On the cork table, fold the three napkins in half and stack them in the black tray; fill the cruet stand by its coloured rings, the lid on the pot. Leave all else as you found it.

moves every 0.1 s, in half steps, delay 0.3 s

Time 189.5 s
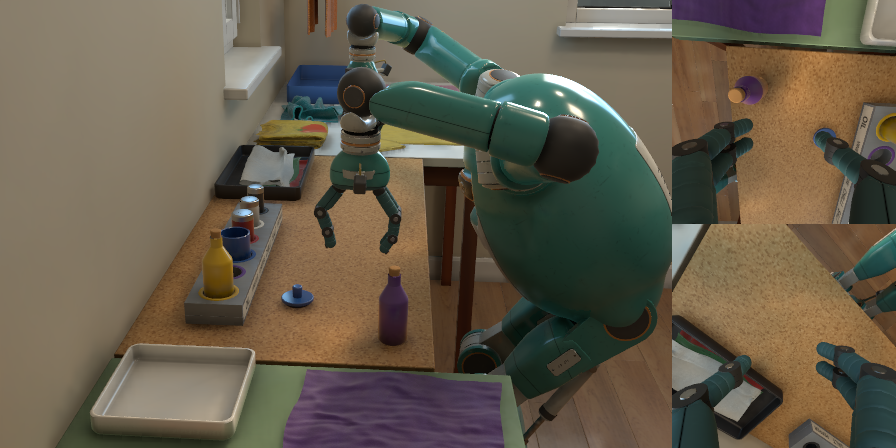C521 R514625725500600500564500423071t500455646i512543647m488543647e551585787 L507627550499600500400499509068t500543645i512458646m488458646e578583530

L526504482
L513502491
hold
hold
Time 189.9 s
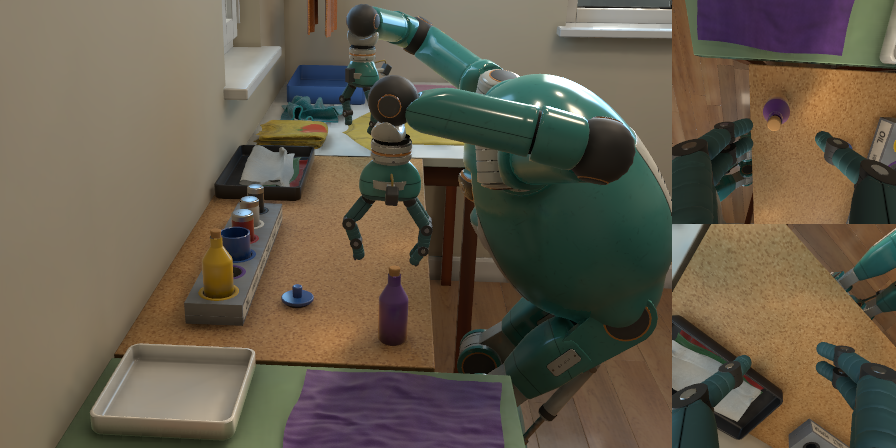C521 R514625725500600500564500423071t500455646i512543647m488543647e551585787 L517628542500600500400499509068t500543645i512458646m488458646e590584532

L500500500
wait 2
L500506500
L500514500
L500522500
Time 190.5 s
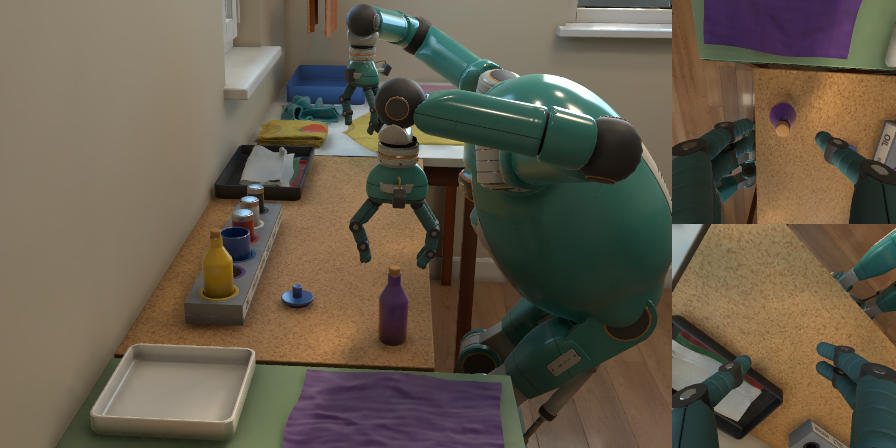C521 R514625725500600500564500423071t500455646i512543647m488543647e551585787 L519628541500600500400500509068t500543645i512458646m488458646e592584532

L500528500
L501534498
L501538498
L498538499e502508496
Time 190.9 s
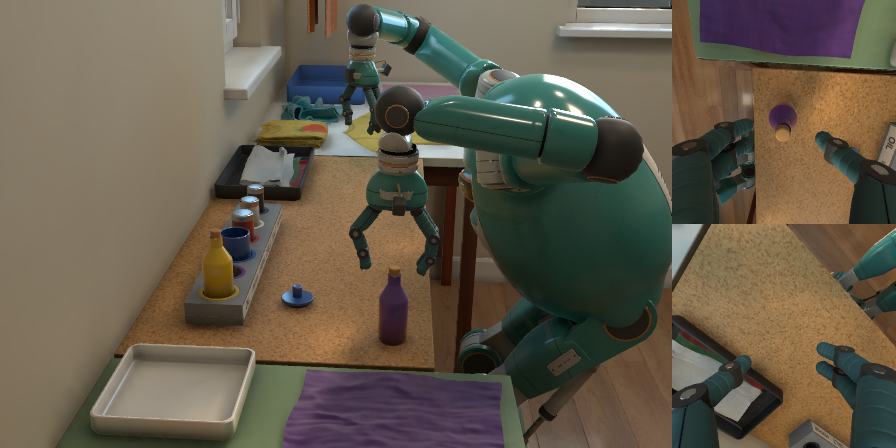C521 R514625725500600500564500423071t500455646i512543647m488543647e551585787 L519632541500600500400500509068t500543645i512458646m488458646e592584532

L498536499
L500534500
L501530498
L500524500
